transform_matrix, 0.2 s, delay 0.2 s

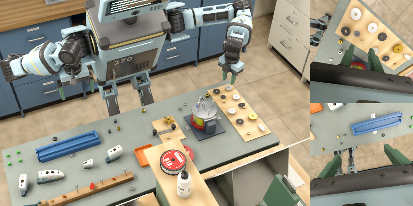R 374 -333 288, 0 -1 -100, -1 -100 1, 110. L 412 372 132, 0 0 -100, 92 39 0, 36. Base. Camera 1603 -481 1424, -65 26 -71, 39 92 -2
right matrix: 1.000 -0.008 0.000 0.374 -0.008 -1.000 -0.014 -0.333 0.000 0.014 -1.000 0.288; gripper: 0.110
left matrix: -0.390 0.921 -0.001 0.412 0.921 0.390 -0.004 0.372 -0.004 -0.002 -1.000 0.132; gripper: 0.036
base: 0.000 0.000 0.000

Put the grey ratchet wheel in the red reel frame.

right matrix: 1.000 -0.008 0.000 0.374 -0.008 -1.000 -0.014 -0.332 0.000 0.014 -1.000 0.288
left matrix: -0.863 0.505 0.001 0.394 0.505 0.863 -0.004 0.368 -0.003 -0.003 -1.000 0.074
